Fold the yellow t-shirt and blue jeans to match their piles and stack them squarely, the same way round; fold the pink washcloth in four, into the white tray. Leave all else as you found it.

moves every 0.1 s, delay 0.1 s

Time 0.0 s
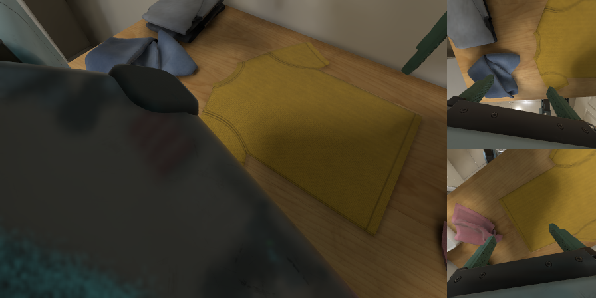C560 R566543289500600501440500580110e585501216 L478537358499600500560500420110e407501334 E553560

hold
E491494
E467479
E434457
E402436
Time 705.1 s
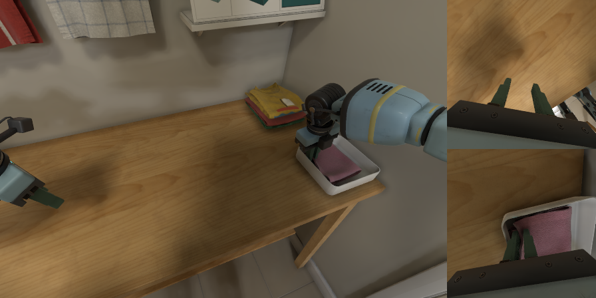C545 R570624362516599506591483538012e593549292 L409597305506598521588504453043e356546234 E500545

R500499499500500500506
hold
hold
R500500500500500500506
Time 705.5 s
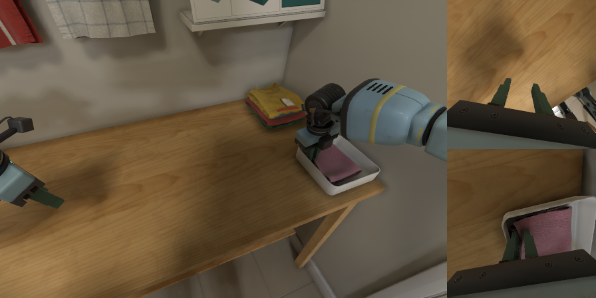C545 R570624361516598507591482538012e594549292 L409597306506598521588504453043e356546234 E500545

hold
R500499500
R499497500
R497495499500500500503
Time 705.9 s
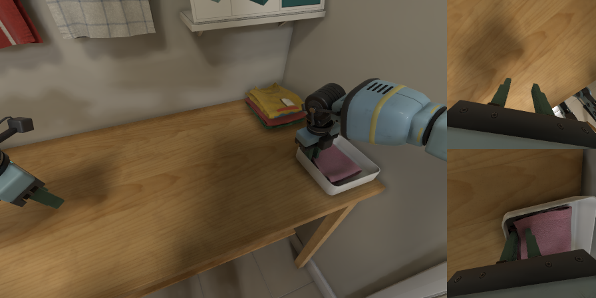C545 R570624361516598507591482538018e594549292 L408597305506598521588504453043e356546234 E500545

R497493499
R497492499
R498490499
R499489499499500500504
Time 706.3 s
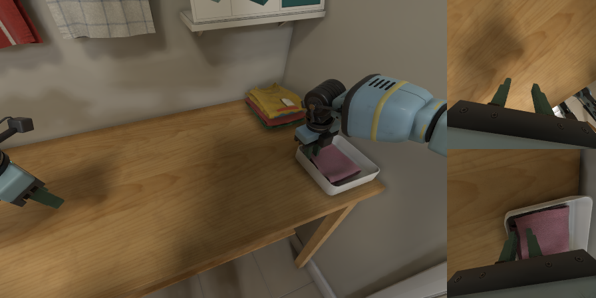C545 R568621361516598507591482538021e594547292 L408597306506598521588504453043e356546234 E500545

R499487499
R499487500500500500503
R501486500501501500500
R503485499501501501503
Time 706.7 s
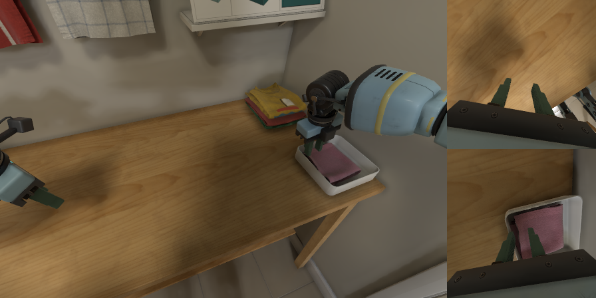C545 R568615361516598506591483538028e595545292 L409597306506598521588504453043e356546234 E500545

R505484498501500501500
R506484497501500500503e509488495
R508483496502500500500e511486494
R509483496501500501503
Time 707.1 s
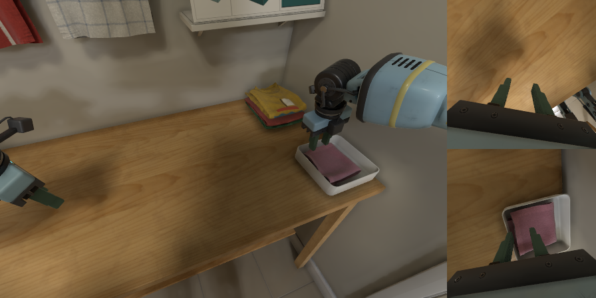C545 R570608360516598508591482537034e598541290 L408597305506598521588504453043e356546234 E500545

R511484496501501501500
R511485496
R511485496501500500500
R510486497501500500503
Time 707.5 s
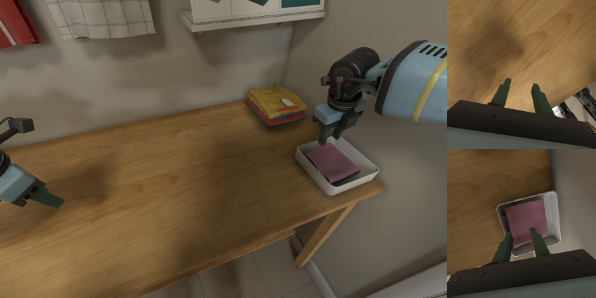C545 R575601358515598510592483536037e604537287 L408597306506598521588504453043e356546234 E500545

R509487497
R509490497
R505495498500500500500
R501498500
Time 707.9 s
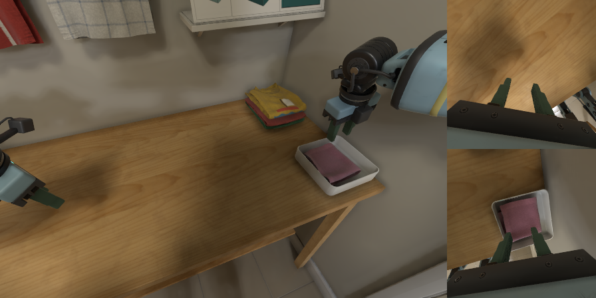C545 R579596357515598511592483536040e607534284 L408597306506598521588504453043e356546234 E500545

hold
hold
R497498500500498501503 L499498499501500500503
R494495501501496502506 L499497497501499500507
R491492501501496502500 L499496496
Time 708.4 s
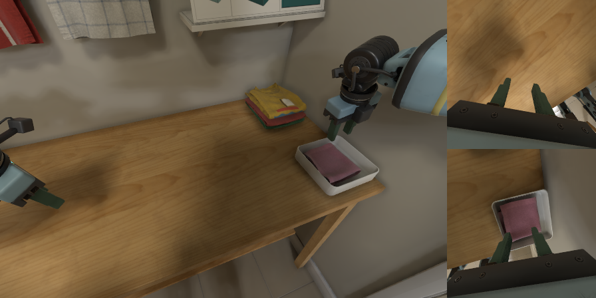C545 R578596357514598511591483537043e608534284 L408597305506597521588505453046e356546234 E500545

R489492501500495502504 L499496496500499500504
R487491502500494503500 L499495496500498501500
R486491501501494503505 L498495496501498501504
R484491500501494503500 L498495495
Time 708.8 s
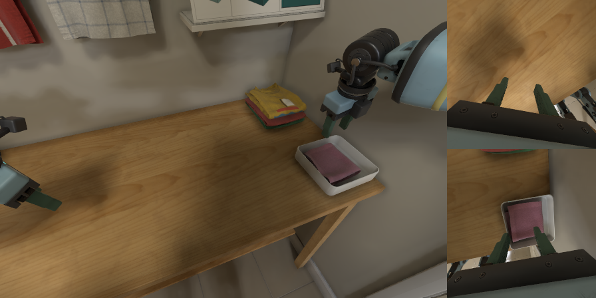C545 R574592358509599513589486544050e607533285 L408595304505597522589505455054e355545232 E500545

R483491499501493503505 L498495494500498500505
R481490499501492503500 L498494494500498501500
R480491498500492503505 L498493495501498501506
R479491497500492503500 L499493495
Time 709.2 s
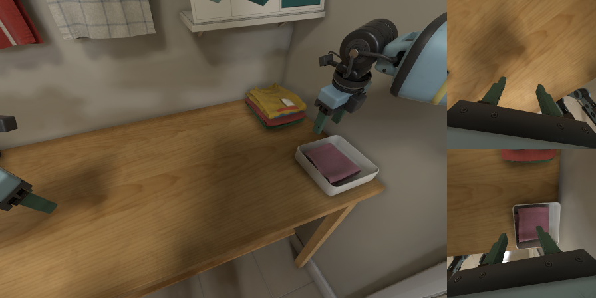C545 R566588357503599515584489553060e606532285 L407593301504597523590507457063e355545230 E500545

R478492496501492504505 L499493494501498500505
R477493494501492504500 L498493493501498501500
R477494492501492504507 L498493493500498501506
R475495491501490503500 L498493494500498501500
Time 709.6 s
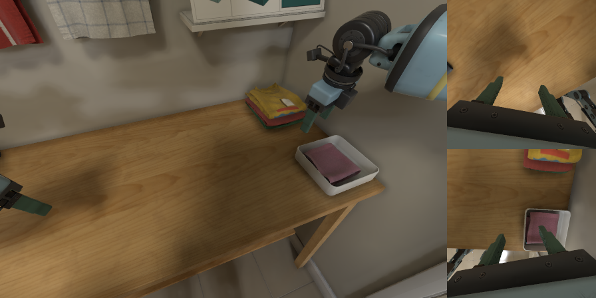C545 R557585356496599516578493562070e605531286 L406590299502597525591508460074e354544227 E500545

R475496490502488502506 L498493494501498500505
R473496490502488502500e495494502 L498494494501498500500
R473495490502488501505e493494503 L498494494501498501505
R472496489502489501500 L498493494501498501500
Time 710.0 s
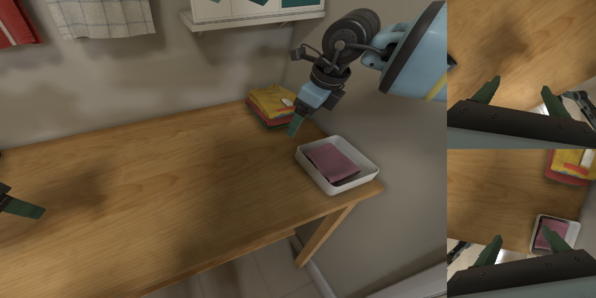C545 R545583351490598517566494574083e603530286 L406587296501597526592509463085e354543225 E500545

R472498488502489502506 L498494495500498501505
R471497489502489502500 L498494495500498501500
R472497489501490501504 L499494495501498500504
R472498489501490501500 L499494495501498500500
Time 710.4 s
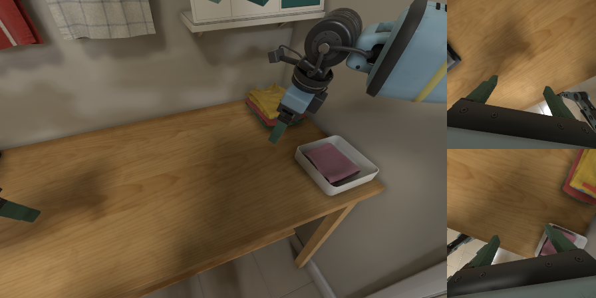C545 R533581346485597518553492585094e600530288 L405584294498596527593511466095e353542223 E500545

R473498490502491501504 L498495495500498500503
R475499491502492501500 L499495495
R476500491501492501503 L499495496501499501503
R479500491501493501500 L499496497501499501500
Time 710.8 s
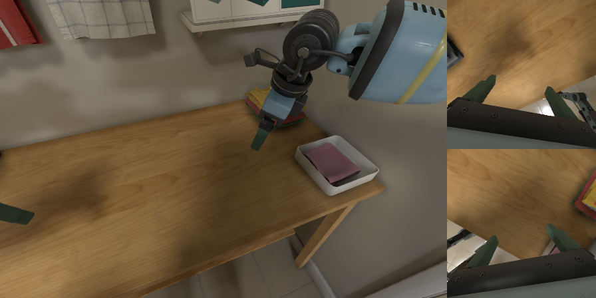C545 R521580342481597518541491591102e595529290 L404582292498596527594511469102e353542221 E500545

R482500492501494501500 L499497497
R490500496 L499498498500499500500
R497500499
hold
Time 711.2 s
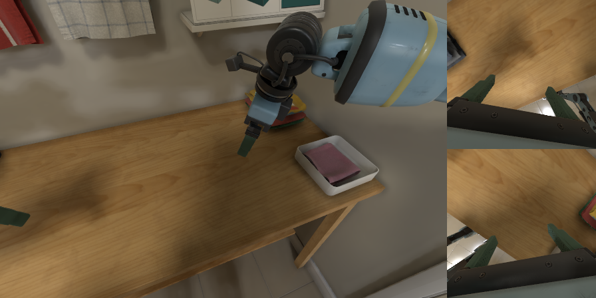C545 R514580339479596518533490594105e592530292 L404580290496596528595512470105e353542220 E500545

hold
hold
hold
hold
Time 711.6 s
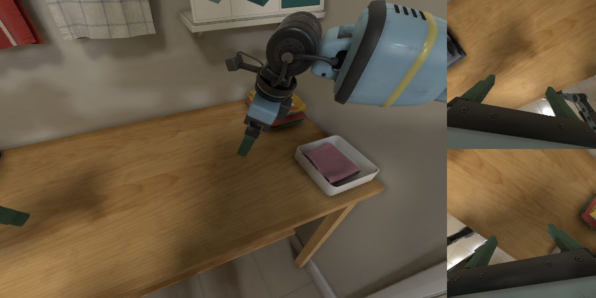C545 R514580339479596518533490594105e592530292 L404580290496596528595512470105e353542220 E500545

hold
hold
hold
hold
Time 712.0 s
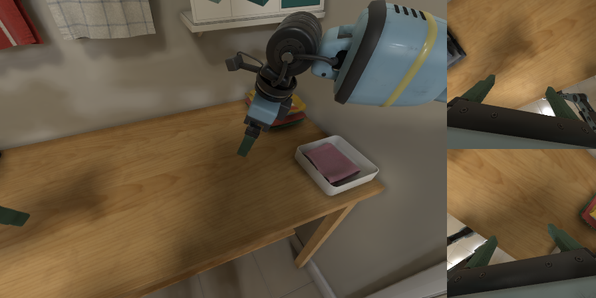C545 R514580339479596518533490594105e592530292 L404580290496596528595512470105e353542220 E500545

done
